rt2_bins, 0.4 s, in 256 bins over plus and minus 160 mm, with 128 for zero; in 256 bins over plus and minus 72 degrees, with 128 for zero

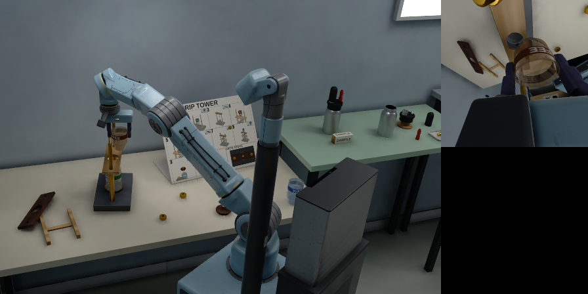R 697 22 260, -1 -1 -100, -70 -71 1, 57. Base. Camera -627 1089 1159, 54 -69 -49, -76 -64 6

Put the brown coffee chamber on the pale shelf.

0 141 141 114 128 128 128 88 128 128 128
